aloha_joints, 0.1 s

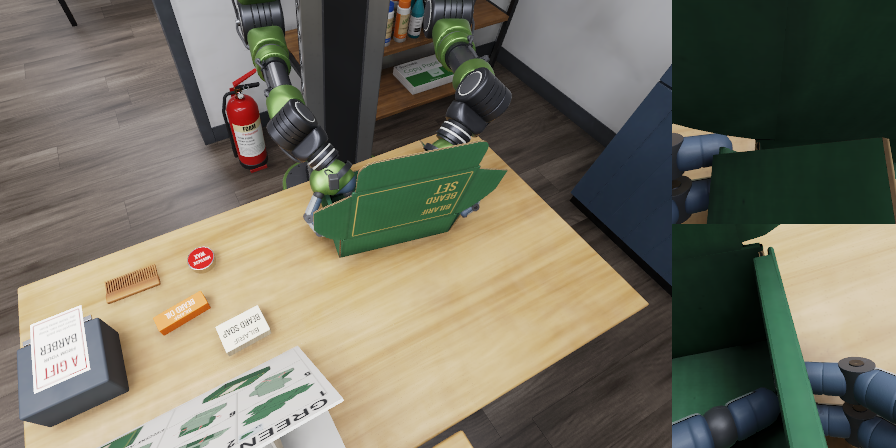R joints -7 -8 100 44 -51 63, 570 -121 855, 73 -4 -68, -2 -100 4, 8, tips 0 -11 126, 12 13 131, -12 15 130. L joints -9 -2 103 38 -65 83, 578 97 890, 58 1 -81, 4 -100 1, 47, tips 0 31 130, 12 -34 132, -12 -31 131. Torso joints 674. Base. Camera 991 -194 1517, -56 10 -82, 15 99 1
[-0.152, -0.028, 1.800, 0.659, -1.134, 1.446, 0.37, 0.000, 0.031, 0.130, 0.012, -0.034, 0.132, -0.012, -0.031, 0.131, -0.116, -0.142, 1.737, 0.766, -0.895, 1.103, 0.06, 0.000, -0.011, 0.126, 0.012, 0.013, 0.131, -0.012, 0.015, 0.130, 0.674, 0.000, 0.000, 0.000]

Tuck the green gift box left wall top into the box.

[-0.152, -0.076, 1.773, 0.745, -1.028, 1.298, 0.25, 0.000, 0.031, 0.130, 0.012, -0.013, 0.124, -0.012, -0.019, 0.127, -0.113, -0.133, 1.729, 0.772, -0.898, 1.099, 0.14, 0.000, -0.018, 0.127, 0.012, 0.019, 0.130, -0.012, 0.020, 0.130, 0.673, 0.000, 0.000, 0.000]
